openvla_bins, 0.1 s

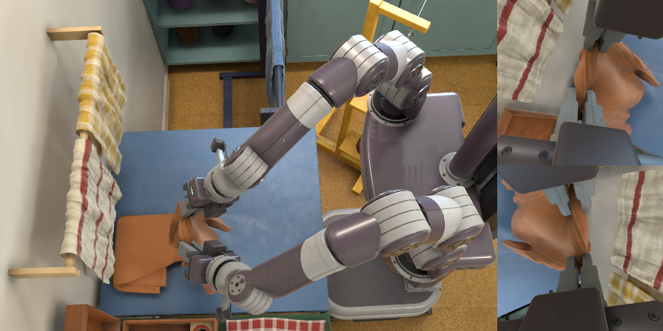R -124 91 1139, -53 40 75, -82 -1 -58, 8. L -124 172 1124, -57 -21 80, 81 2 58, 11. Base. Camera 2246, -5 -40 -91

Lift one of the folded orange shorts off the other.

128 131 127 133 130 128 17 128 133 129 133 130 129 23 128 128 128
